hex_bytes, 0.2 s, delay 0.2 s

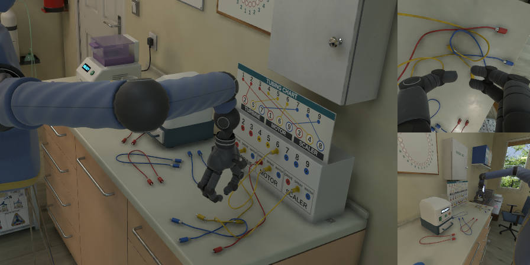R 118 909 1440, 1 100 0, -75 1 -66, 24, tips 0 -24 159, 15 23 160, -15 22 160. Base. Camera 1909, 2 44 90, 100 -5 0

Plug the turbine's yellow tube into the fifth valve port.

6DA8818F17FB7FC75FD7B800800800800800800800800800800800800
